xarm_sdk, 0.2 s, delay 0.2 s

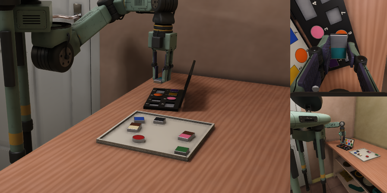R 589 -91 904, -2 -3 -100, -76 65 -1, 29. Base. Camera 297 -1476 1276, 16 94 -30, 99 -16 2
arm.set_servo_cartesian([589.0, -91.4, 903.7, -179.5, -2.2, -130.3])
arm.set_gripper_position(206)
base.move(0.0, 0.0, 0.0)

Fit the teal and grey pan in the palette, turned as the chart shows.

arm.set_servo_cartesian([600.8, -37.7, 870.0, -180.5, -2.8, -109.4])
arm.set_gripper_position(138)
